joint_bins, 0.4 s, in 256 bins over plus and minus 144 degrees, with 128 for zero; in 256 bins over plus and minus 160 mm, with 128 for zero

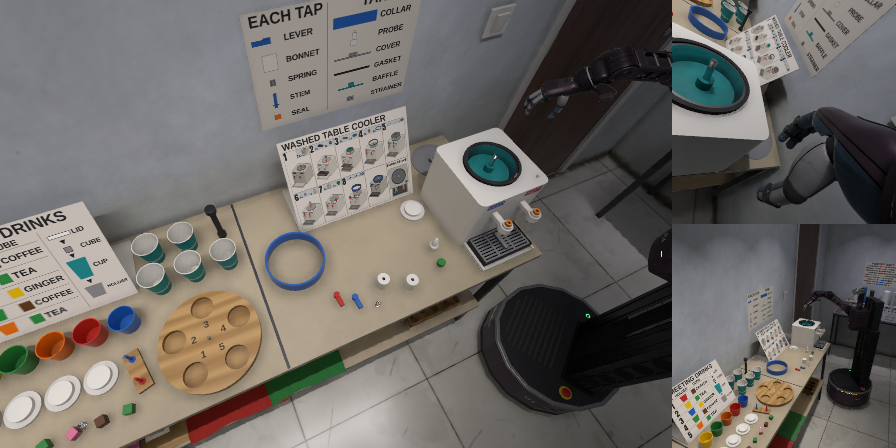R joints 124 50 -105 96 93 -63 29, 554 -172 302, 7 1 -100, 94 33 7, 53, tips 13 6 105, 20 72 106, 5 72 105, -8 33 56, -18 33 51. Torso joints 552. Base. Camera 598 853 988, 28 -45 -85, -83 -56 2

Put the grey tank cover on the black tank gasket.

128 128 128 128 128 128 128 168 128 128 128 128 128 128 128 128 128 128 128 128 128 128 128 128 128 103 130
